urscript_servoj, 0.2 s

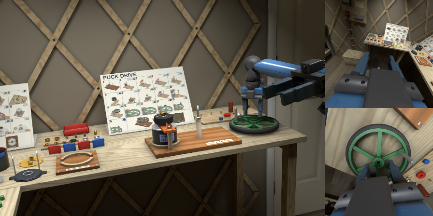R joints 24 8 94 0 -102 -91, 447 -381 70, 0 0 -100, 92 -39 0, 56. L joints 25 -17 137 0 -42 0, 481 402 344, 89 41 -20, 42 -91 0, 56. Torso joints 796. Base. Camera 618 1168 531, 15 -95 -26, -99 -13 -7
servoj([0.4250, 0.1315, 1.6446, 0.0015, -1.7767, -1.5927]) # right
rq_move(103) # right
servoj([0.4361, -0.2922, 2.3889, 0.0014, -0.7271, -0.0049]) # left
rq_move(103) # left
set_torso([0.796])
set_base([0.000, 0.000, 0.0000])

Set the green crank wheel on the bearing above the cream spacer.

servoj([0.4298, 0.1260, 1.6131, -0.0018, -1.7398, -1.6118]) # right
servoj([0.4363, -0.2918, 2.3881, 0.0013, -0.7268, -0.0048]) # left
set_base([0.000, 0.000, 0.0003])
